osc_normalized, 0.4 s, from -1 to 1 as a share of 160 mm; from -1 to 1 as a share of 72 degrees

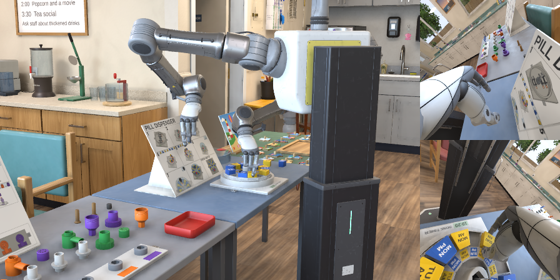R 265 146 70, 0 0 -100, -97 25 0, 18, tips 15 26 134, 16 73 135, 7 49 68, -12 47 60. L 326 399 203, -1 0 -100, 87 -50 0, 35, tips 13 -15 134, 16 -86 135, 7 -47 80, -11 -43 71. Base. Camera -1527 1078 600, 90 -38 -20, -39 -92 0

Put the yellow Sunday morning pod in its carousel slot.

[-0.002, 0.003, 0.001, 0.000, 0.000, -0.003, 0.61, -0.001, -0.051, 0.008, -0.006, 0.041, 0.006, 0.000, 0.000, 0.000, 0.000, 0.000, 0.000, 0.000, 0.000, 0.000, 0.000, 0.000, 0.000, 0.32, 0.000, 0.000, 0.000, 0.000, 0.000, 0.000, 0.000, 0.000, 0.000, 0.000, 0.000, 0.000, 0.000, 0.000, 0.000]
